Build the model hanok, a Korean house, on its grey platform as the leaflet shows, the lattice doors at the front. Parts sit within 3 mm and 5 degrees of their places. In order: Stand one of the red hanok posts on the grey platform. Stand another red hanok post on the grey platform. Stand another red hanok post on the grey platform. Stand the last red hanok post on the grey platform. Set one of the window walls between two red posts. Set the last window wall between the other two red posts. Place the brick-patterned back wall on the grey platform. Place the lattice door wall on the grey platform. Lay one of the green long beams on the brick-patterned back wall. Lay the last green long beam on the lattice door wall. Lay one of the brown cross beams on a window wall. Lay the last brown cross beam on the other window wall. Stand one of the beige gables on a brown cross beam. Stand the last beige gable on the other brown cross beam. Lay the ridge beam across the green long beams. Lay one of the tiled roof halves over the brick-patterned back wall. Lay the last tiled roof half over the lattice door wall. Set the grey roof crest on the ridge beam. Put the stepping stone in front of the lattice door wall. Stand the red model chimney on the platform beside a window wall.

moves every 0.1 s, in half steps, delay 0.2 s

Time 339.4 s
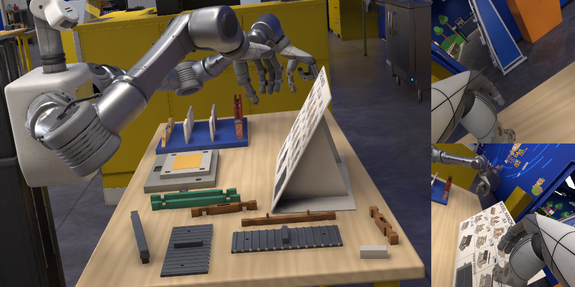C516 R518570580516596522557473578030t515529633i524574634m506577634r489580631e434564500 L563601738499600500400499504031t513482634i516416635m507453581r489456571e465588772

R497512496
hold
L497498501
hold
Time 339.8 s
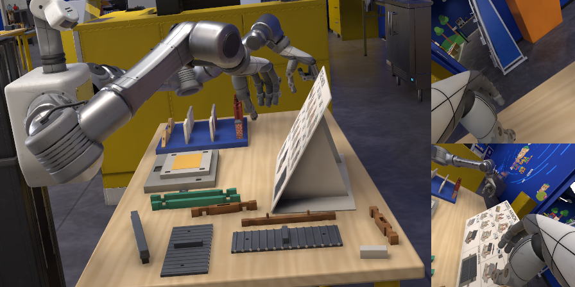C516 R517575574515596523553472580040t514523634i525579635m506579636r489580631e429566498 L563601738499600500400499504031t513482634i516416635m507453581r489456571e465589772

hold
hold
R496498503 L497498501
hold
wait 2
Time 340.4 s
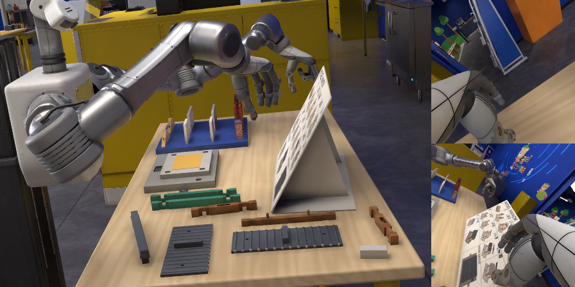C516 R517575574515596523553472580040t514523634i525579635m506579636r489580631e429565498 L563601738500600500400500504031t513482634i516416635m507453581r489456571e465589772

L497498501 B496501500
B486502500
R493496501 B473503500
B460505500
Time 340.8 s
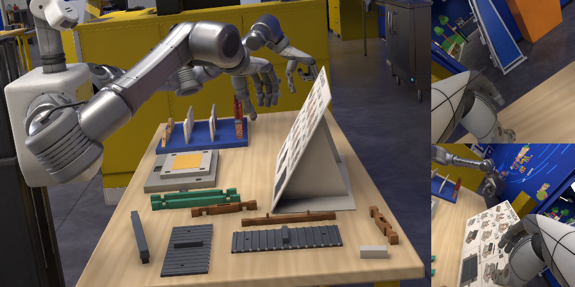C516 R516576574515596523553473580040t514523634i525579635m506579636r489580631e428565498 L562602738499600500400499504031t513482634i516416635m507453581r489456571e464589772

L490492502 B449507500
B442508500
B439508500
B439508500
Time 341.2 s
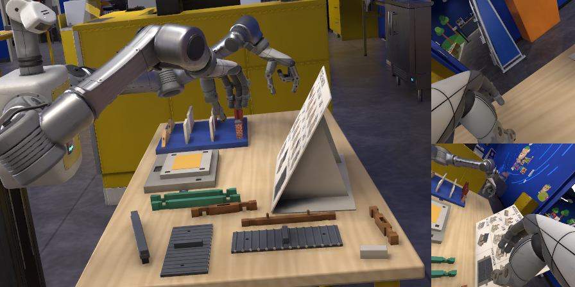C516 R497575576515596523553472580040t514523634i525579635m506579636r489580631e412565499 L543601740500600500400500504031t513482634i516416635m507453581r489456571e448589774

B442507500
B449506500
B458505500
B470504500
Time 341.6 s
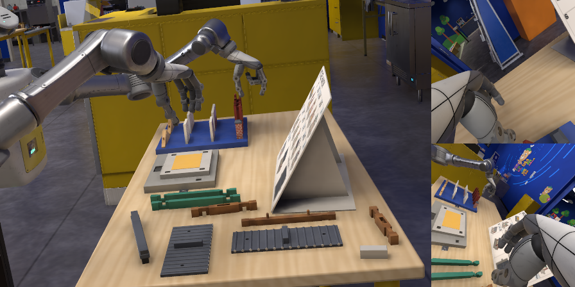C516 R471575579515596523553472580040t514523634i525579635m506579636r489580631e386565502 L518601742500600500400500504031t513482634i516416635m507453581r489456571e423589776

B485502500
hold
hold
hold
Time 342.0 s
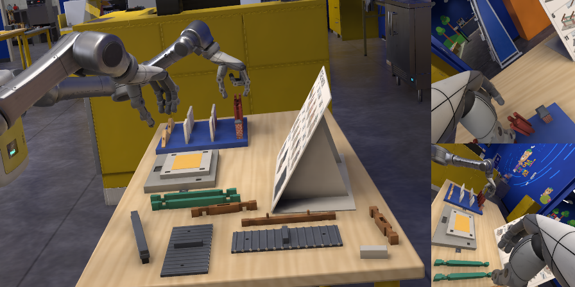C516 R460575580516596523553472580040t514523634i525579635m506579636r489580631e374566503 L507601743500600500400500504031t513482634i516416635m507453581r489456571e410589777

hold
hold
hold
hold
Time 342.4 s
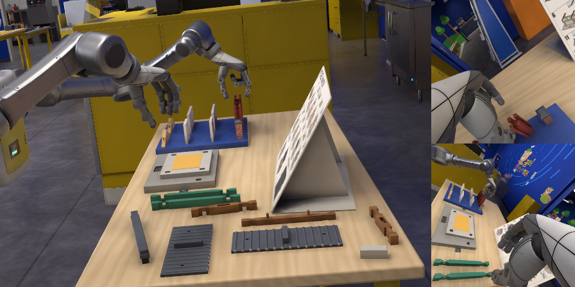C516 R461575580515596523553472580040t514523634i525579635m506579636r489580631e373565503 L507601743500600500400500504031t513482634i516416635m507453581r489456571e409589777

hold
hold
L497500501t500499500
L499512502t500496500i500503500
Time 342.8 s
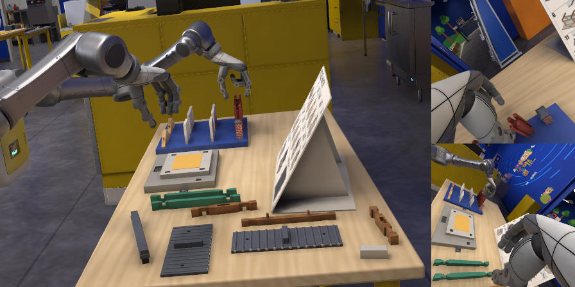C516 R461575580515596523553472580040t514523634i525579635m506579636r489580631e373565503 L508601743499600500400499504031t513482634i516416635m507453581r489456571e409589777

L501526503t501495500i500504500
L501544503i500504500
L499556502t500496500i500504500
L497552501i500504500
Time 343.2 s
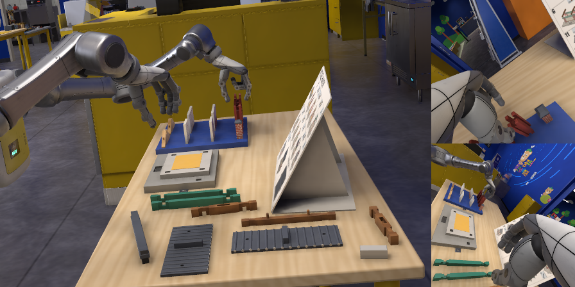C516 R461575580515596523553472580040t514523634i525579635m506579636r489580631e373565503 L508605743500600500400500504026t514479634i516419635m507453580r489456571e409590777

L497536501t500497500i500504500
L497518501t501496500i500504500
Li500504500
Lt501496500i500504500
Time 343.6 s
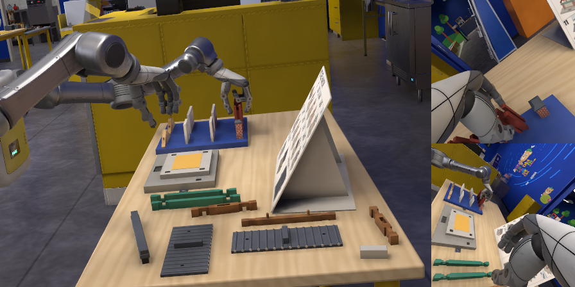C516 R461575580515596523553472580040t514523634i525579635m506579636r489580631e373565503 L508615744499600500400499504021t514475634i516423635m507453580r489456571e407596778

Lt501496500i500504500
L497498501t501496500i500504500
Lt501496500i500504500
Lt501496500i500504500
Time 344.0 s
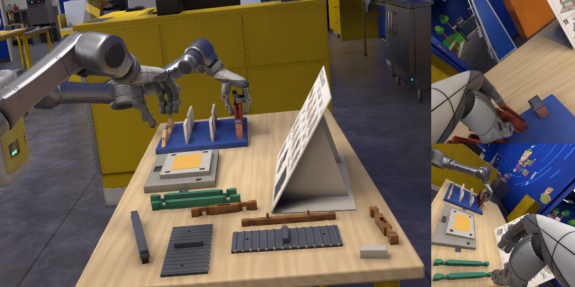C516 R461575580515596523553472580040t514523634i525579635m506579636r489580631e373565503 L508615744500600500400500504014t515470634i517427635m507453580r489456571e407596778

Li500504500
L497490501t501496500i500504500
L497480501t500499500i500501500
L498470499t501489497i502511497m500500498r500500499
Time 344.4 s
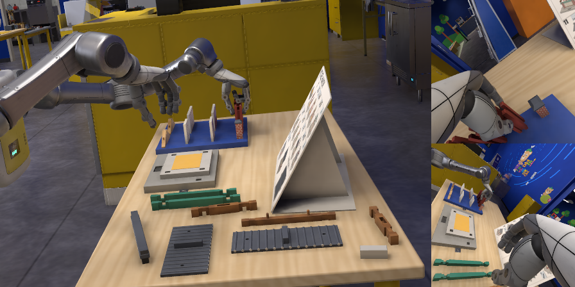C516 R461575580515596523553472580040t514523634i525579635m506579636r489580631e373565503 L508615744499600500400499504008t516467634i517431636m507453580r489456571e407596778

L498464499t502480493i503520493m500500496r500500497
L497466501t502473489i504526489
L497474501t502474490i504525489m500500497r500500497
Lt503474490i505526489m500500497r500500497
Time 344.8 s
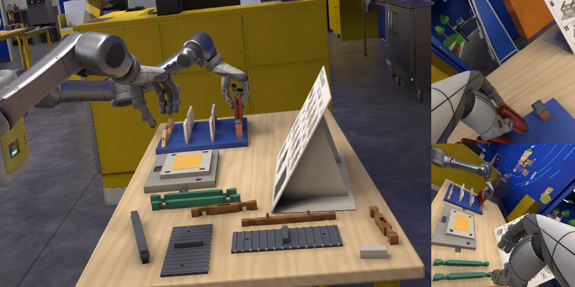C516 R461575580515596523553472580040t514523634i525579635m506579636r489580631e373565503 L508609743500600500400500504005t516464634i517433635m507453578r489456569e408594778

L499494502t503474490i505526489m500500497r500500497
Lt502476491i504523491m500500497r500499497
Lt501484495i502515495m500500497r500499497
L496496498t501488496i502511496m500500497r500499497
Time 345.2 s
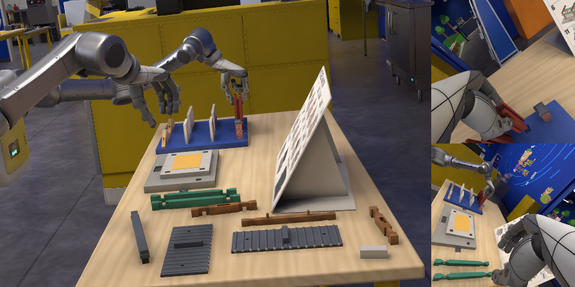C516 R461575580515596523553472580040t514523634i525579635m506579636r489580631e373565503 L508607744500600500400500504003t516464634i517435635m507453574r489456566e408592777

L496482495t501488496m500500497r500499497
L495464488t501487496m500500497
L489438469t501488496m500499497r500499498
L482422448498500499500t501488496r500499499
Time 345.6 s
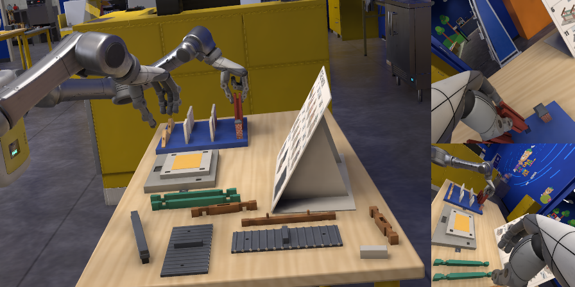C516 R461575580515596523553472580040t514523634i525579635m506579636r489580631e373565503 L508604743500600500400500504004t516464634i517434635m507453570r489455562e409591777

L475432426t501486496i502514496m500499499
L470456410t502483494i503517494
L468484402500500500500t502480493i503520493
L466506396t502477491i503523491
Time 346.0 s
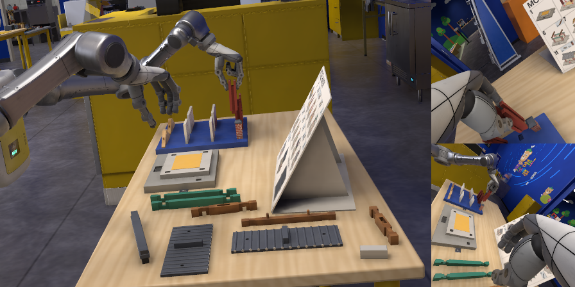C516 R461575580515596523553472580040t514523634i525579635m506579636r489580631e373565503 L504591730500600500400500504004t516464634i517434635m507452568r489454560e413586774

L465516394500500500500t503474490i504525489e528512460
L467516395t503472488i505528488
L464514396498500499500t503472488
L464514396t503472488i501528487
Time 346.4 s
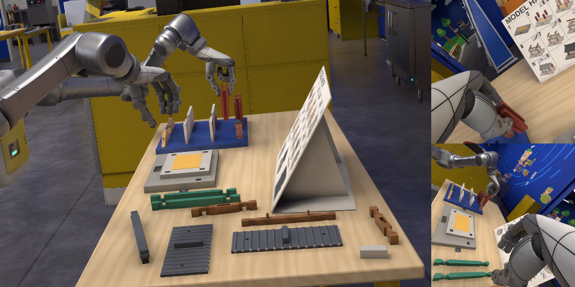C516 R461575580515596523553472580040t514523634i525579635m506579636r489580631e373565503 L497592708501600500400501503003t516463633i519435635m507452568r489454560e419587767

L464514396t503473488
L465516394t504473488e530496443
L467516395t504472488e528482447
L464514396t504473488e528472447
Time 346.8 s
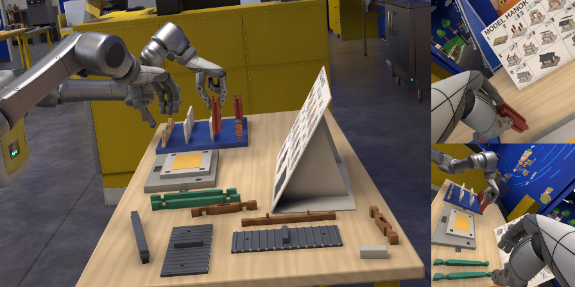C516 R461575580515596523553472580040t514523634i525579635m506579636r489580631e373566503 L489596685501600499400502503003t516463633i518435635m507452568r489454560e425590755

L464514396498500499500t504473488e527470444
L466514396t504473488e525466443
L468518402t504473488e523472440
L469524412t504473488e518494435
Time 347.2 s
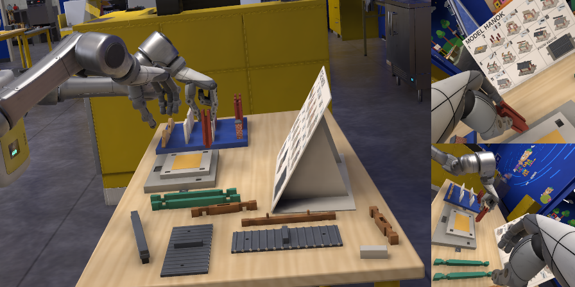C516 R461575580515596523553472580040t514523634i525579635m506579636r489580631e373565503 L482599662502600500400502503003t516463633i518435635m507452568r489454560e431585744

L480530444498500499500t504473488e510512455
L490532477t504473488
L496522495t505473488
Lt503480493i502521492m500499499
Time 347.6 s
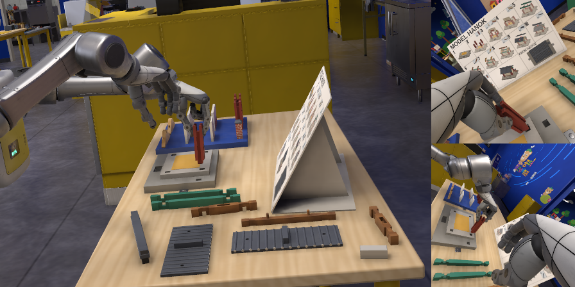C516 R461575579515596523553472580040t514523634i525579635m506579636r489580631e373565503 L478605646502600500400502503003t516463633i518435635m507452568r489454560e434582732

Lt503488497i501513496r500499499
Lt503489497i501512496
Lt503488496
L498498504501500498500t503487496
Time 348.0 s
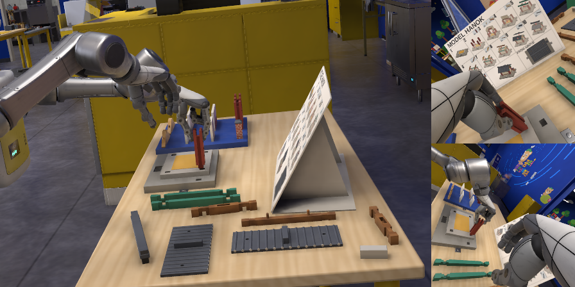C516 R461575580515596523553472580040t514523634i525579635m506579636r489580631e373565503 L477607646502600499400502503005t516464634i517434635m507451567r489453560e434584731

L496498503500498496500
L496500503501498494500
L496504503
L496510503501500498500
